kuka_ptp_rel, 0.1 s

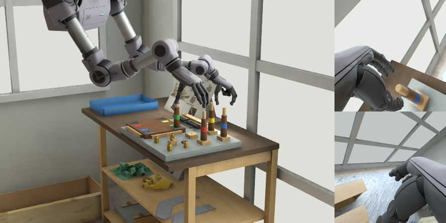R joints 22 -10 96 -10 -81 -1, 586 -210 1235, 0 0 -100, 100 0 0, 96, tips 15 -12 123, 26 105 124, 5 106 125, -16 106 122, -40 102 103. L joints 13 18 73 7 -51 18, 547 451 1071, 0 0 -100, -94 -34 0, 54, tips 15 -12 124, 24 -82 126, 5 -81 125, -11 -40 66, -27 -38 60. Torso joints 791. Base. Camera 1164 -1990 1716, -34 90 -27, 94 35 0

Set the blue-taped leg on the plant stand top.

R: PTP_REL {A1 0.00, A2 -0.05, A3 -0.02, A4 -0.03, A5 0.02, A6 0.01}
L: PTP_REL {A1 0.71, A2 -0.59, A3 -3.63, A4 -0.40, A5 2.95, A6 -0.35}
L: GRIP(42.2)
L: SET_thumb({thumb_x 0.0, thumb_y -3.7, thumb_z 0.0})
L: SET_index({index_x -0.5, index_y 3.2, index_z 0.0})
L: SET_middle({middle_x 0.0, middle_y 3.2, middle_z 0.0})
